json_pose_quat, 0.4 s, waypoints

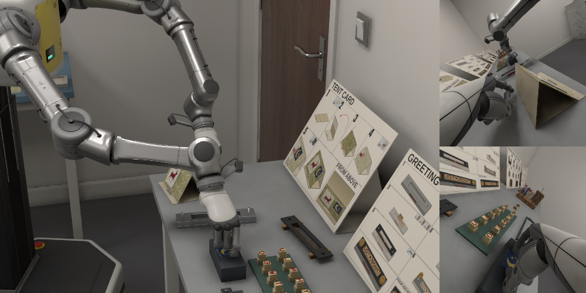R 720 -657 44, 3 -2 -100, 40 -92 3, 19, tips 16 26 122, 17 75 124, 7 49 69, -11 46 62. L 619 -228 11, 2 -22 -98, -41 89 -21, 0, tips 27 -85 103, 31 -119 131, 5 -44 70, -11 -41 63. Base. Camera 832 -2085 969, -8 91 -42, 100 9 -1
{"right": {"position": [0.720, -0.657, 0.044], "rotation": [0.015, 0.978, 0.205, 0.014], "gripper": 0.019, "thumb": [0.016, 0.026, 0.122], "index": [0.017, 0.075, 0.124], "middle": [0.007, 0.049, 0.069], "ring": [-0.011, 0.046, 0.062]}, "left": {"position": [0.619, -0.228, 0.011], "rotation": [0.012, 0.210, -0.971, 0.110], "gripper": 0.000, "thumb": [0.027, -0.085, 0.103], "index": [0.031, -0.119, 0.131], "middle": [0.005, -0.044, 0.070], "ring": [-0.011, -0.041, 0.063]}, "base": [0.000, 0.000, 0.000]}

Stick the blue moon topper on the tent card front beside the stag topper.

{"right": {"position": [0.720, -0.656, 0.077], "rotation": [0.013, 0.978, 0.206, 0.013], "gripper": 0.003, "thumb": [0.016, 0.039, 0.119], "index": [0.019, 0.062, 0.120], "middle": [0.007, 0.048, 0.068], "ring": [-0.011, 0.046, 0.061]}, "left": {"position": [0.620, -0.229, 0.011], "thumb": [0.027, -0.085, 0.102], "index": [0.032, -0.118, 0.132], "middle": [0.006, -0.043, 0.070]}}
